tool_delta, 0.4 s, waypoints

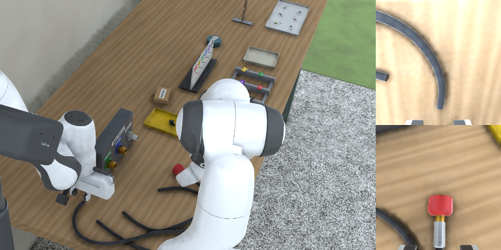R 134 1254 1280, -46 79 40, 65 0 76, 40. L -188 1257 1151, 0 100 0, -93 0 37, 28. Camera 1320, 6 64 76, 100 -9 0

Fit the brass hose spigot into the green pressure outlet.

R484502547498501504500 L498504549500500506500
